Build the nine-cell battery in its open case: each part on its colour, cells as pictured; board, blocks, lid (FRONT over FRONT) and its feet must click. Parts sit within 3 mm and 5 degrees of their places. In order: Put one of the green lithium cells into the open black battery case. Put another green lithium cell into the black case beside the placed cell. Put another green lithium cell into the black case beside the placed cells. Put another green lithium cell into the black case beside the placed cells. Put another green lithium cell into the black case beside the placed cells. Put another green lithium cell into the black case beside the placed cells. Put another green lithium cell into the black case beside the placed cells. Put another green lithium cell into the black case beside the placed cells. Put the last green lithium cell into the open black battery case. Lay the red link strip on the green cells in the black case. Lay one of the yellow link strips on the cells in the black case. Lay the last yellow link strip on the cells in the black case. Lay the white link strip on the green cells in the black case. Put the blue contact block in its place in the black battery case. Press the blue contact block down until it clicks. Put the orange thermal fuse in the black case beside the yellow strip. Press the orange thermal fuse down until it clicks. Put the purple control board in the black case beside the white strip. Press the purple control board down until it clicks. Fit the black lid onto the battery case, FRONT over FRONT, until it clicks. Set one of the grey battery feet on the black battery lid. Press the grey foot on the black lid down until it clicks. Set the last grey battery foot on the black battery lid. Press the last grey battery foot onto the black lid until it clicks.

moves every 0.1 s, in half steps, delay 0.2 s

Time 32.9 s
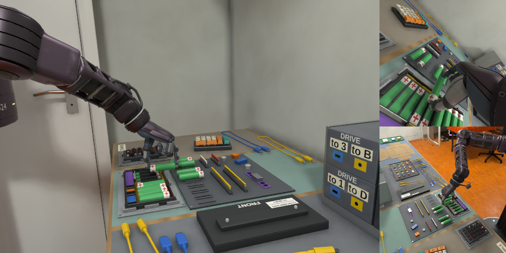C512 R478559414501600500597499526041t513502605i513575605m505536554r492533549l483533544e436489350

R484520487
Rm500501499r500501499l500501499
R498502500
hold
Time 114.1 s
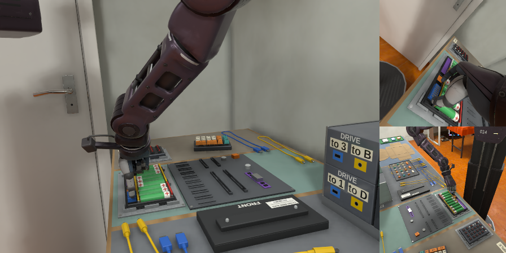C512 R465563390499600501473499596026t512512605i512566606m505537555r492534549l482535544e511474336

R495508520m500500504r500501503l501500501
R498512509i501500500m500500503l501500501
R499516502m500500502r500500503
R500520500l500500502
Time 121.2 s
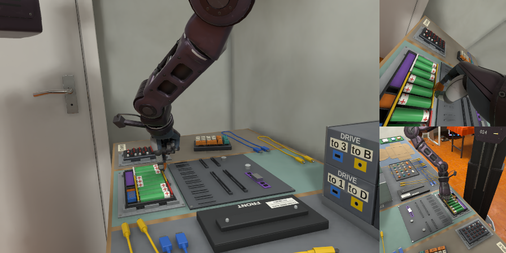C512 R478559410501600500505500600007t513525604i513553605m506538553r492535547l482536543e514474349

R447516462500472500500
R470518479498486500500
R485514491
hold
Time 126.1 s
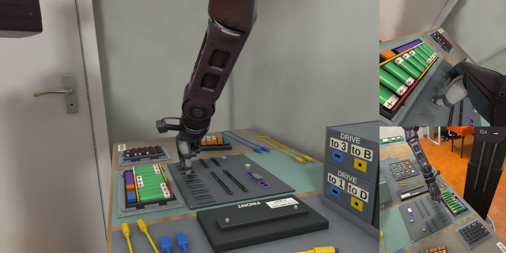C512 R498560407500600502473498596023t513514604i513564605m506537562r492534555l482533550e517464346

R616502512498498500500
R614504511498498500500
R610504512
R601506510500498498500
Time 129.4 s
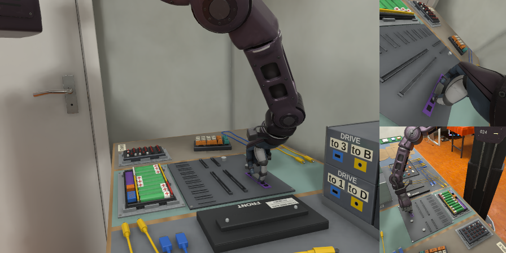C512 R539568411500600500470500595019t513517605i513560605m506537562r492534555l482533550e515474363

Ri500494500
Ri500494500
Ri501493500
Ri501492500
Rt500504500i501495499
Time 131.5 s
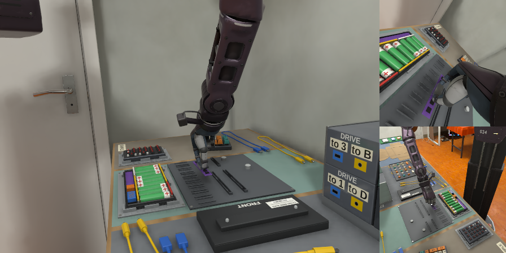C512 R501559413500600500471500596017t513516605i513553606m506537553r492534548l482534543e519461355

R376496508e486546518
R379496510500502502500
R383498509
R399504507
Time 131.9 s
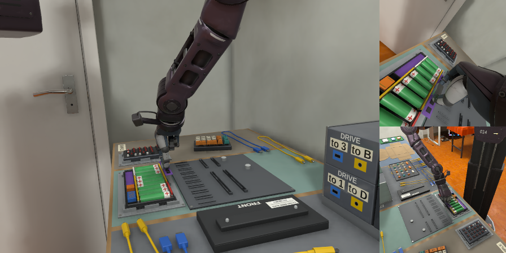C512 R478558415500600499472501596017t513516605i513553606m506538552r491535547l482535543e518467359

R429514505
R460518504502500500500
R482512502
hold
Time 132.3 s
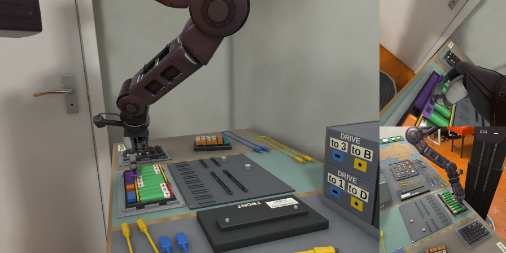C512 R459559416499600499473500596017t513516605i513553606m506538552r491535547l482535543e513477364

hold
hold
hold
hold
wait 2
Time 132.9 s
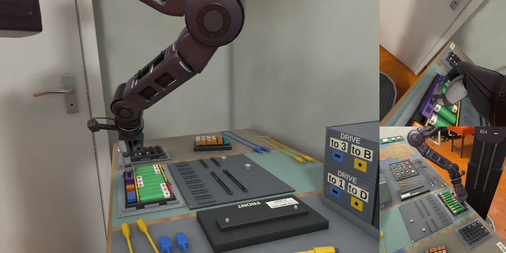C512 R457561416499600500473500596017t513516605i513553606m506538552r491535547l482535543e512479365

hold
R500502500
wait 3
R495502505498502499500
R494502510
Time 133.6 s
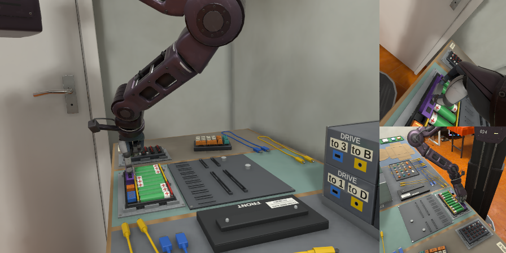C512 R458561416500600500473500596017t513516605i513553606m506538552r491535547l482535543e512479365

R494502510498502499500
hold
hold
hold
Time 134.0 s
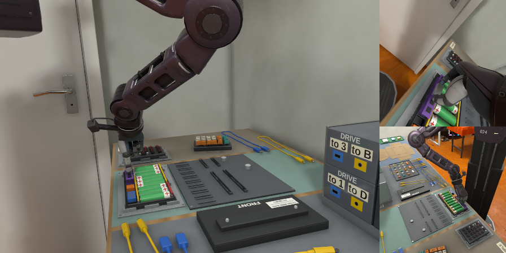C512 R457562418500600499474501597017t513516605i513553606m506538552r491535547l482535543e512480367

R500508500500500502500
R502516500
R502520500e496508501
R500520498
R496514501
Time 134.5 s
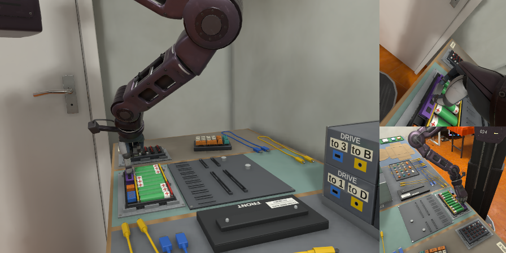C512 R457563418499600499474501597017t513516605i513553606m506538552r491535547l482535543e511481366

R496510501
hold
hold
hold
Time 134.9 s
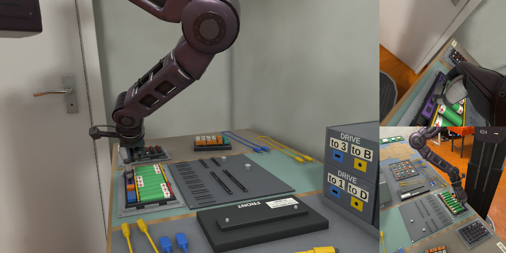C512 R457566417499600499474501597017t513516605i513553606m506538552r491535547l482535543e510482367

R498500500t501508499i501493498
R498498500t500501500i500500501
R498496500t500498500i500502500
R498492500t500496500i500504500
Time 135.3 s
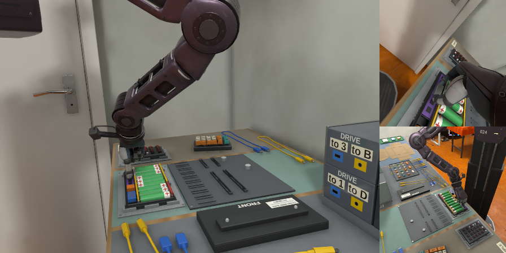C512 R457566417499600499474501597017t513516605i513554606m506538552r491535547l482535543e510482367

R499490502t500494500i500510499m500500502r500500501l500500501
R498486507t500496500i500510499m500499506r500499505l501498504
R496488517t500502500i500506499m500498506r500500504l500499503
R494492526t500505500i500501500m499499506r500499503l501499505
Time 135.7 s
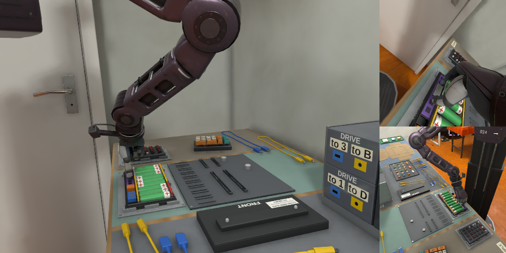C512 R457564418499600499474501597025t513511605i512561606m506538553r491535548l481535543e511481367

R495498530i500499500m499500505r500500502
R496504526l501499503
R498508515i500499500m500500502r500500502l500499502
R498512507l500500501
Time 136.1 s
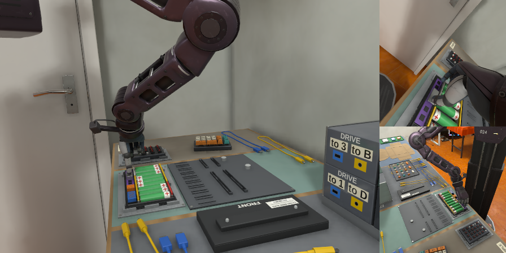C512 R457563421499600499474501597023t513515605i513564605m505536560r491534552l482533548e511481370

R498516500r500500502l500500501
R500520500
R500520500
Rr500500501
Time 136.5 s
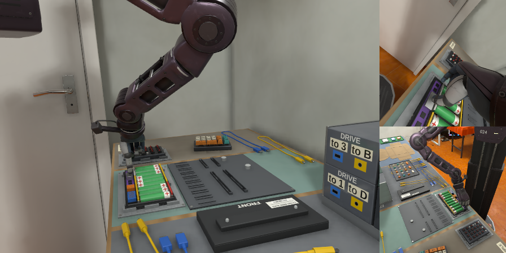C512 R456564423499600499474501597022t513515605i513563605m505536562r491534554l482533550e510482372

Rt501502500
R501518498
hold
R501510498
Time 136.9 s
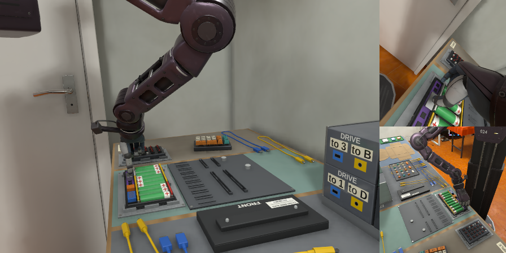C512 R456564423499600498474502597023t512514604i513563605m505536562r491534555l482533550e510481373

R500498500t501502501e502498493
R500480500e509486496
R499460502
R498448500t500499500
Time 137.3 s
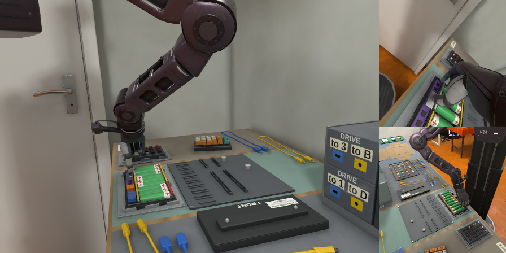C512 R457564423500600498474502597021t513516604i513563605m505536562r491534555l482533550e510481373

R498454500500500500500
R498468500
R498484500498500499500
hold
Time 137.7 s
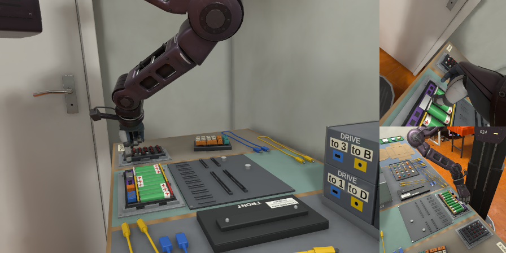C512 R457556423499600499474501597022t513516605i513563605m505536562r491534555l482533550e513477372

hold
hold
Rt500499500i500501500m500500501
Rt500494501i501508501m500501510
Rt500485501i503516501m499508527
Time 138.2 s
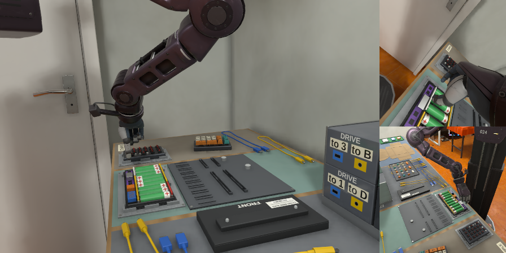C512 R457554423500600498474502597022t513515605i513563605m505536562r491534555l482533550e513475373

Rt500478499i505521499m499532539
Rt500480498i505518498m500552532
Ri505511498m501544516
Rm501526502
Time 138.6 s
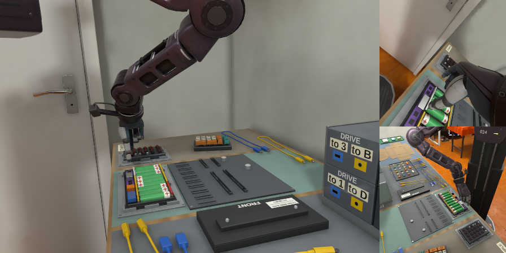C512 R457554423500600498474502597056t513498605i516582606m504553597r491534555l482533550e513475373

hold
hold
R519500485t500511501i500488501m500488500
R541498465t500516501
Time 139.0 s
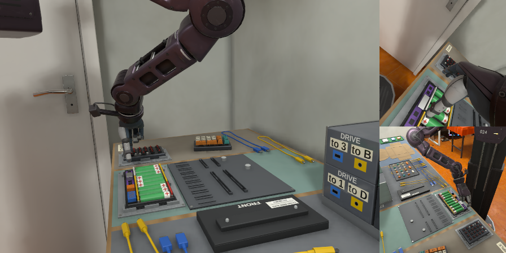C512 R457554423500600498474502597081t513490603i520590604m505589605r491534555l482533550e513475373

R566498444i500487500m500488500e520472406
R580498433t500511500i500489500m500488500e516464393
R589498426502500500500t500503500i500497500m500497500e512454392
R590498424t500509500i500495500m500494500r500500499l500500499e504450394
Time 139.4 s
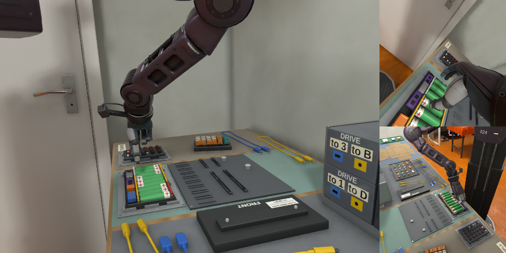C512 R467554414500600498474502597055t513506605i520574605m505574605r491534555l482533550e516471359

R592498423t500502500i500499500m500499500r500499500l501500500e497452396
R594498423t500506500i500497500m500496500r500500499l500500499
R596498420t499500500i500497500r500500501l500500501
R594498423t500504500r500501500l500501500
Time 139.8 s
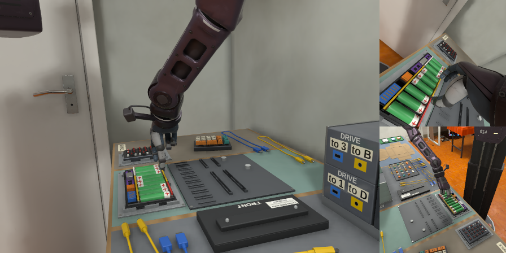C512 R483554402500600499474501597046t513511605i520570605m505570605r491534555l482533550e517464344

R592498423500500500500t500498500r500500501l500500501
R594498423
R593498425t500498500e480480453
R594498423
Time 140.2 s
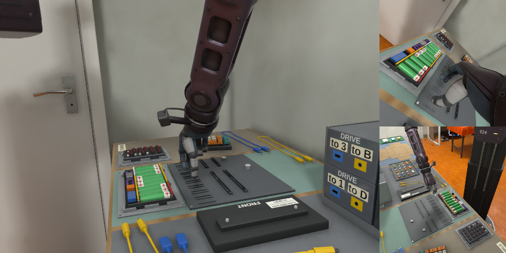C512 R503553385500600499474500597043t513512605i520568605m505568605r491534556l482533550e514454328

R593498419500500500500
R594500421e483504473
R585512429e495518495
R574526440e504528516
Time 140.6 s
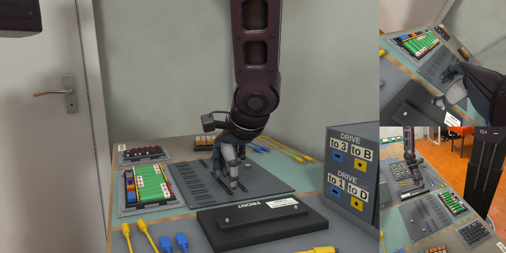C512 R518553372499600500474500597044t513511605i520567605m505568605r491534556l482533550e511452322

R547540466
R523546484500502498500
R503534497
R498514500
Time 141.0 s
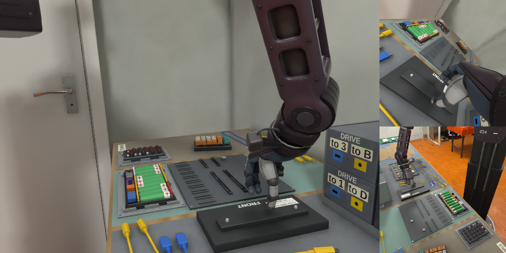C512 R531559362499600500474499597044t513511605i520567605m505568605r491534556l482533550e511457323

hold
hold
hold
hold
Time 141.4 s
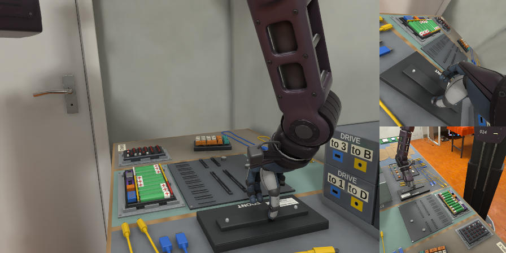C512 R531562362500600500475500597044t513511605i520567605m505568605r491534556l482533550e511460326

hold
R499508502
R497518503500498500500
R497524503
R497522503
R497514503
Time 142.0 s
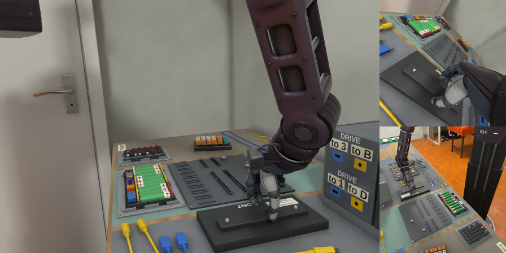C512 R531563362500600500474500597044t513511605i520567605m505568605r491534556l482533550e511461327

hold
hold
Rm501500500
hold
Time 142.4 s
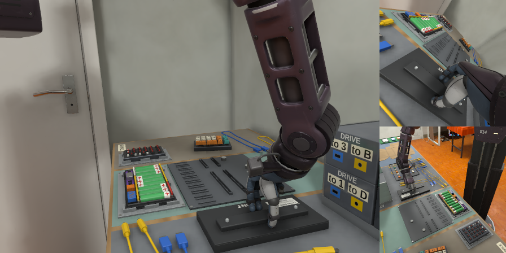C512 R531566362500600500474500597044t513511605i520567605m505568605r491534556l482533550e511464329

Rt500505500i500495500m500495500
hold
Ri500495500
Rt500505500i500495500m500495500
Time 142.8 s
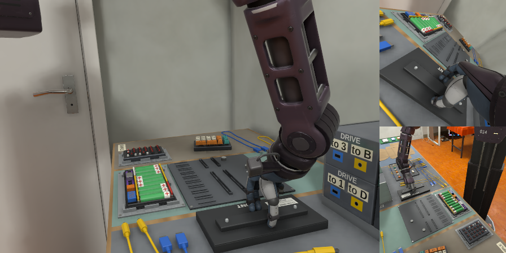C512 R531566362500600500474500597043t513511605i520567605m506567605r491534556l482533550e511464328

R499502502i500495500m500495500
Rt500505500i500495500m500495500
Rt500506500i500494500m500498500
Ri500494500m500501500
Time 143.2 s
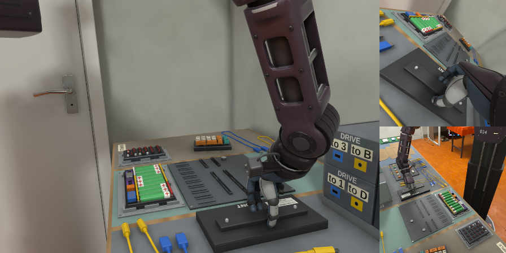C512 R531566362500600500474500597035t513513605i520561606m505561605r491534556l482533550e511464328

Rt500507500i500499500
Rt500507500
Rt500507499
Rt500508499
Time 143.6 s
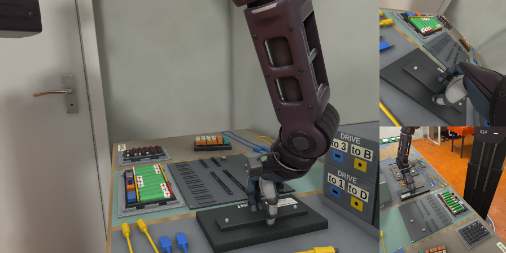C512 R531566362500600500474500597031t513516605i520559606m505560605r491534556l482533550e511464329

Rt500508499
Rt500503499i499497499
Rt501513497i499491498m500494498r500500499l501500499
Rt502523492i498486496m500489496r500500497l501500498
Rt503531488i498483495m500486495
Rl501500498
R499490502r500500498l501500498
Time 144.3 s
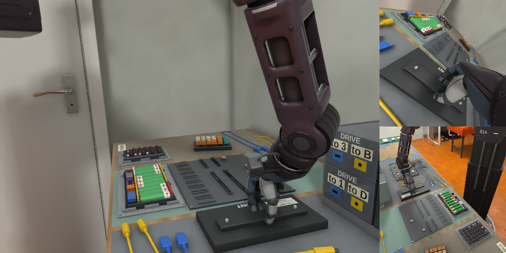C512 R531566362500600500474500597025t512521604i520558605m505559605r492534554l482533549e511464329

R498468500r500500498
R491442506500496500500r500500498l500500498
R477422516500488500500
R459430533500474500500t504529488r500500498l500500498
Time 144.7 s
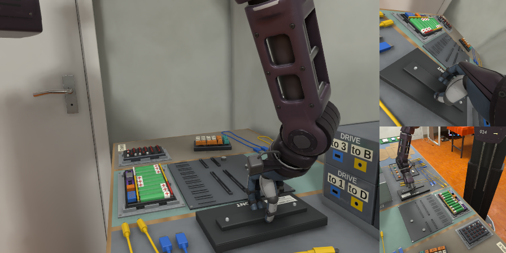C512 R531563362500600500474500596024t512522604i520558605m506559605r492534552l483533547e511460326

R444456547500458500500
R434482556500446500500
R428494559500442500500r500501498l500501499
R426496560500442500500
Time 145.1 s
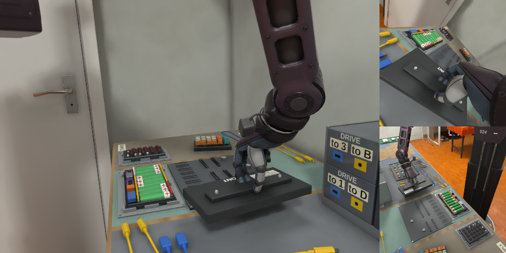C512 R525552367500600500460500592024t512522604i520558605m506559605r492533550l482533545e510454322

R426496560500442500500
R426496560500440500500
R426496560500440500500t505528489i498483495r500501499l500501499
R426494560500442502500e516520556
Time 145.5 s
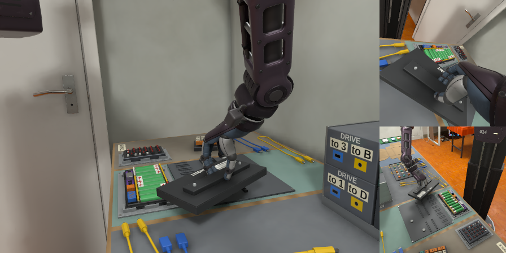C512 R512552378500600500429500571024t512522604i520558605m506559605r492534548l482534544e513454328

R426494560500442502500
R426496558500442500500
R426496558500442500500
R424494560500442500500
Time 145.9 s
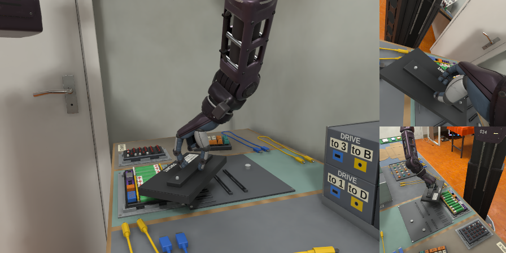C512 R498551389500600500408500539024t513522604i521558605m506559605r492535547l482535543e517458339

R426494560500442500500
R426498560500442500500
R429508555500446500500
R443524545500458500500
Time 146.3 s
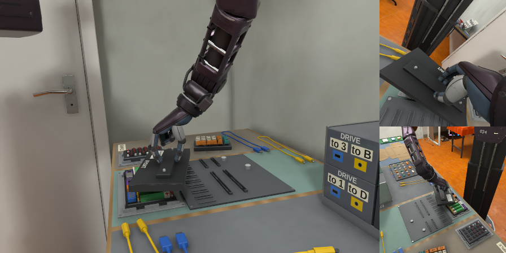C512 R485550400500600500400500502024t513522604i521558605m506559605r492535547l482535543e519460357

R464538528
R484538510
R494524501
hold
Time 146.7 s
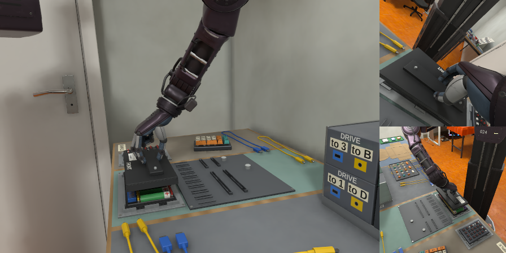C512 R474554408500600500404500474024t513522604i521558605m506559605r492535547l482535543e517466374

R498500499500500500500
hold
hold
R498498500
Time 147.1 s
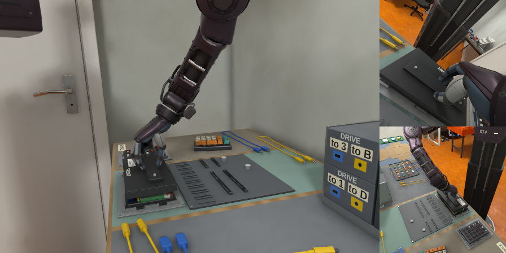C512 R474557409500600500403500474024t513522604i521558605m506559605r492535547l482535543e516468375

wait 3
R500508502501502504500
R502516501500502508500
R502522501500502508500
R499518502
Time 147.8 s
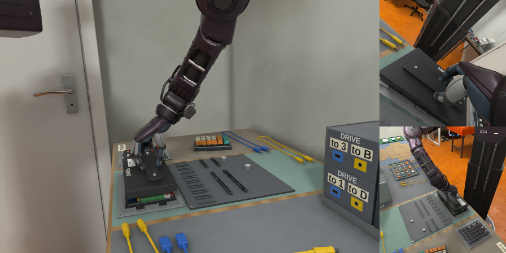C512 R474558409498600501403499474024t513522604i521558605m506559605r492535547l482535543e515469375

R495512503
R492506502
R492502502499500496500
R494504501499500494500
